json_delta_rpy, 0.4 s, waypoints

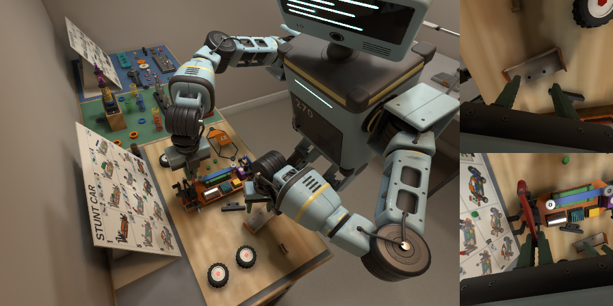R 584 12 175, -1 0 -100, -100 0 1, 7. L 416 150 62, 0 0 -100, 92 -39 0, 55. Base. Camera 708 437 742, -35 -59 -73, -88 47 4

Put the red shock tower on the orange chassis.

{"right": {"position": {"x": 15.2, "y": 24.8, "z": -53.9}, "rotation": {"roll": -0.5, "pitch": -0.2, "yaw": 0.0}, "grip": 0.00}, "left": {"position": {"x": -0.1, "y": -0.2, "z": 0.4}, "rotation": {"roll": 0.0, "pitch": 0.0, "yaw": 0.1}}, "base": {"forward": 0.1, "left": 0.1, "turn_left": 0.0}}
